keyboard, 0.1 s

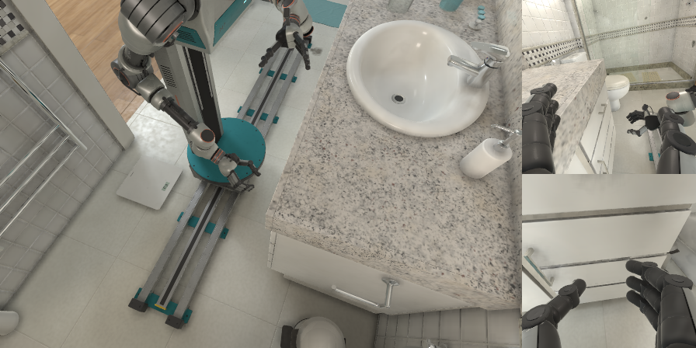R -34 948 504, 80 42 -43, -45 -5 -89, 52, tips 0 -40 145, 23 30 147, 0 30 147, -23 30 147. L 77 592 753, -18 16 -97, -95 24 21, 126, tips 0 76 145, 23 -74 147, 0 -74 147, -23 -74 147. Base. Camera 1323, 0 87 49, 100 0 0

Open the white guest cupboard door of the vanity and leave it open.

R> d16 f10 w20 q1 x4 thumb 0 1 -1 index 0 -3 0 middle 0 -3 0 ring 0 -3 0
